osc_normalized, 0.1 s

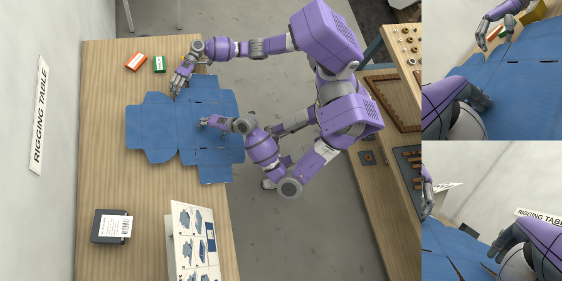R 624 -164 898, 39 62 -68, 37 58 73, 47, tips 15 15 124, 21 77 125, 4 77 125, -12 78 122. L 491 33 879, 20 1 -98, -80 58 -16, 95, tips 14 9 124, 21 -101 125, 4 -101 125, -12 -102 122. Base. Camera 647 597 2108, -10 -38 -92, -99 12 6

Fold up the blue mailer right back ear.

[-0.002, 0.013, 0.018, 0.000, 0.000, 0.000, 0.03, 0.000, 0.000, 0.000, 0.000, 0.000, 0.000, 0.000, 0.000, 0.000, 0.000, 0.000, 0.000, 0.007, 0.000, -0.014, 0.014, 0.088, -0.009, -0.94, 0.000, -0.007, 0.003, 0.000, 0.000, 0.000, 0.000, 0.000, 0.000, 0.000, 0.000, 0.000, 0.000, 0.000, 0.000]
